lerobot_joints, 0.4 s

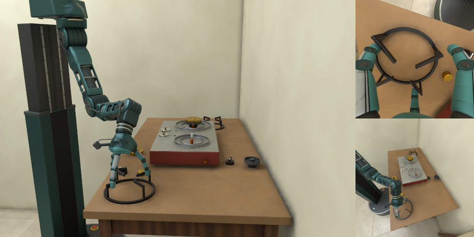R joints 21 28 75 -34 -82 -121, 515 -235 57, 0 0 -100, -15 99 0, 148, tips 0 -84 153, 71 41 153, -71 41 153. Torso joints 760. Base. Camera 1165 -1065 527, -45 86 -24, 89 46 -1
{"j1.pos": 21.2, "j2.pos": 28.2, "j3.pos": 75.3, "j4.pos": -34.4, "j5.pos": -82.4, "j6.pos": -121.4, "grip.pos": 100, "thumb_x.pos": 0.0, "thumb_y.pos": -84.4, "thumb_z.pos": 152.6, "index_x.pos": 70.7, "index_y.pos": 40.8, "index_z.pos": 153.0, "middle_x.pos": -71.1, "middle_y.pos": 41.1, "middle_z.pos": 152.6, "t1.pos": 760.2, "forward.pos": 0.0, "left.pos": 0.0, "turn_left.pos": 0.0}

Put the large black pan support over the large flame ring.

{"j1.pos": 21.2, "j2.pos": 28.2, "j3.pos": 75.3, "j4.pos": -34.4, "j5.pos": -82.5, "j6.pos": -121.5, "grip.pos": 91, "thumb_x.pos": 0.0, "thumb_y.pos": -77.4, "thumb_z.pos": 153.0, "index_x.pos": 61.1, "index_y.pos": 34.9, "index_z.pos": 152.6, "middle_x.pos": -67.9, "middle_y.pos": 39.0, "middle_z.pos": 152.2, "t1.pos": 760.2, "forward.pos": 0.0, "left.pos": 0.0, "turn_left.pos": 0.0}
